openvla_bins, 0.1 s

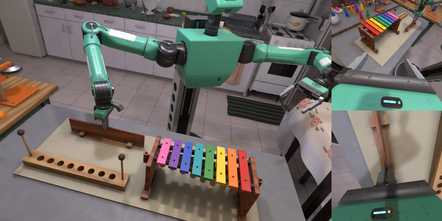R -301 76 1028, -10 80 60, -21 57 -79, 7. L 553 -35 893, -81 58 7, -36 -59 72, 110. Base. Camera 811, 10 -79 -60

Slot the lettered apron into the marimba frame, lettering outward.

130 122 123 128 128 128 0 128 128 128 128 128 128 255 128 128 128
